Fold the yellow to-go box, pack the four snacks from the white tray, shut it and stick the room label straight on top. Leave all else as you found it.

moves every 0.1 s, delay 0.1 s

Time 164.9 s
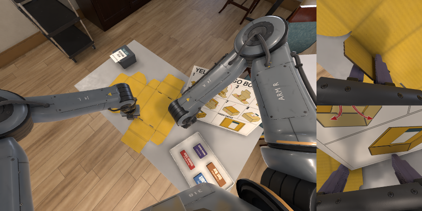C568 R539672304517591537588502453094e565557315 L463674301496600500600504506022e421557266 E480569

hold
hold
hold
hold
hold
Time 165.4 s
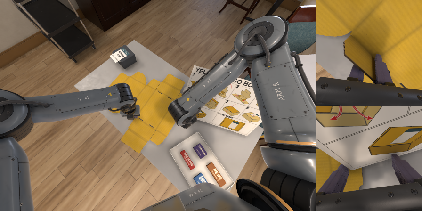C568 R539672304517591537588502453094e565557315 L463674301496600500600504506022e421557266 E480569

hold
hold
hold
hold
hold
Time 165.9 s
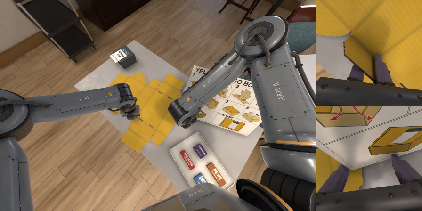C568 R539672304517591537588502453094e565557315 L463674301496600500600504506022e420557266 E480569

hold
hold
hold
hold
L480502498
